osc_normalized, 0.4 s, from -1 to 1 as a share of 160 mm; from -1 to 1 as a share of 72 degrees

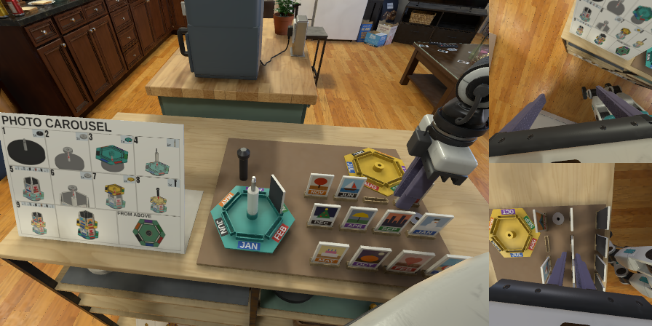R 282 -478 941, 0 0 -100, -73 68 0, 21. L 403 362 1175, 0 0 -100, 0 -100 0, 128. Base. Head -26 44. Camera 144 -36 1349, 65 -32 -69, -44 -90 0

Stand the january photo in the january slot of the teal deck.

[-0.275, -0.370, -0.075, 0.003, -0.005, 0.129, 0.67, 0.000, 0.000, 0.000, 0.000, 0.000, 0.000, -1.00, 0.000, 0.000, 0.000, 0.000, 0.000]
